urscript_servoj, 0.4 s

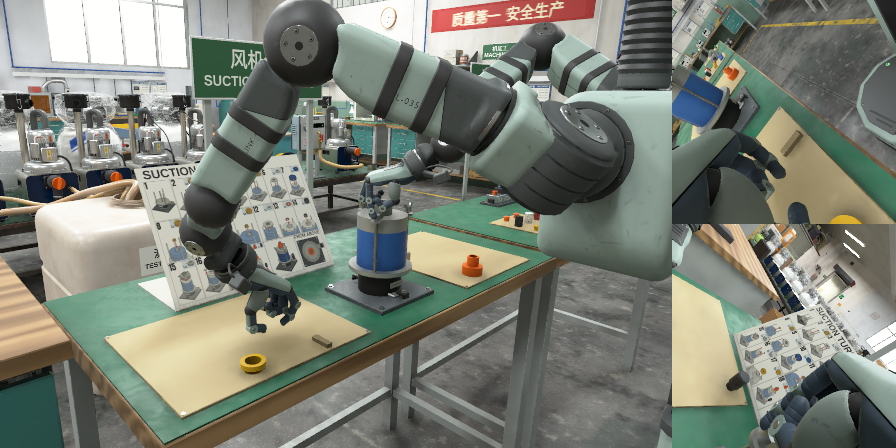R joints 127 13 52 119 21 28 -33, 476 68 185, 22 19 -95, 72 62 30, 0, tips 18 37 67, 16 31 100, 5 37 62, -8 34 56. L joints 128 38 -16 93 -29 -48 -113, 413 354 57, 1 -1 -100, 4 100 -1, 15, tips 14 -20 90, 14 -59 92, 6 -37 63, -8 -34 55. Torso joints 744. Base. Camera -163 769 416, 70 -67 -26, -69 -73 1
servoj([2.2106, 0.2330, 0.9106, 2.0698, 0.3686, 0.4895, -0.5783]) # right
rq_move(255) # right
set_thumb([0.018, 0.037, 0.067]) # right
set_index([0.016, 0.031, 0.100]) # right
set_middle([0.005, 0.037, 0.062]) # right
set_ring([-0.008, 0.034, 0.056]) # right
servoj([2.2403, 0.6663, -0.2829, 1.6290, -0.5013, -0.8328, -1.9697]) # left
rq_move(206) # left
set_thumb([0.014, -0.020, 0.090]) # left
set_index([0.014, -0.059, 0.092]) # left
set_middle([0.006, -0.037, 0.063]) # left
set_ring([-0.008, -0.034, 0.055]) # left
set_torso([0.744])
set_base([0.000, 0.000, 0.0000])

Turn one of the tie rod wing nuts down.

servoj([2.2379, 0.3031, 0.8766, 2.1426, 0.3581, 0.5109, -0.6131]) # right
set_index([0.015, 0.036, 0.102]) # right
set_ring([-0.008, 0.033, 0.056]) # right
servoj([2.2438, 0.6691, -0.2882, 1.6317, -0.5031, -0.8331, -1.9744]) # left
rq_move(205) # left
set_thumb([0.014, -0.020, 0.091]) # left
set_middle([0.006, -0.037, 0.062]) # left
set_base([0.001, -0.001, -0.0031])
